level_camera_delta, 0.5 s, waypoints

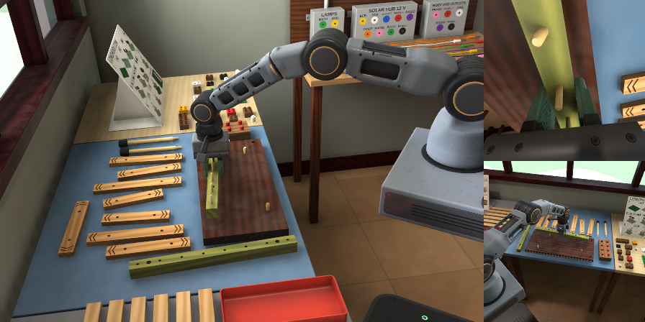R -115 727 1171, 1 100 0, -100 1 -3, 28. Base. Camera 805, -3 52 86, 100 5 0

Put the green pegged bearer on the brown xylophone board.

R500500505500498500473 B500500500
